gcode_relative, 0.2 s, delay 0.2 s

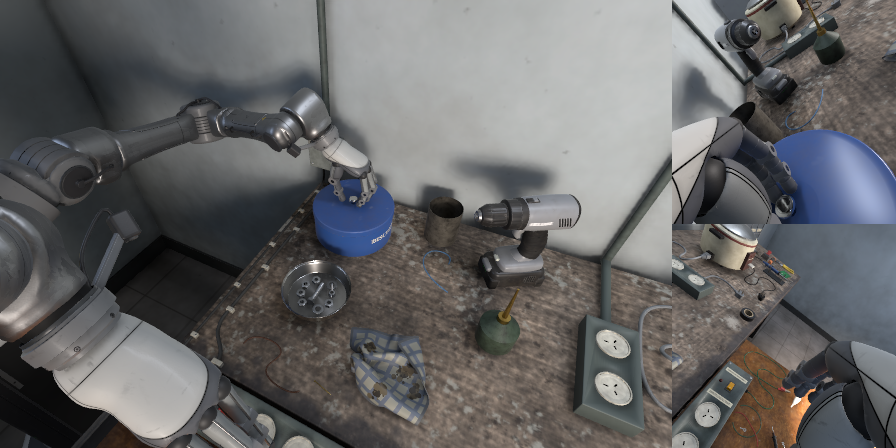R 624 36 300, 0 0 -100, 100 0 0, 104, tips 9 -10 133, 25 112 135, 7 113 135, -11 113 131. L 503 608 106, 0 0 -100, -99 -17 0, 29, tips 15 -28 135, 25 -73 135, 7 -73 136, -11 -74 131. Camera 807 -17 688, -35 63 -69, 89 46 -3

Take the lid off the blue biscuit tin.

T1 G91 G1 X0.0 Y-0.1 Z0.0
T2 G91 G1 X0.2 Y0.4 Z0.4 A0.0 B0.0 C0.0 S12.5
T2 M100 (thumb) 0.6 -2.2 0.2
T2 M100 (index) 0.0 3.1 0.0
T2 M100 (middle) 0.0 1.4 0.1
T2 M100 (ring) 0.0 3.2 0.0
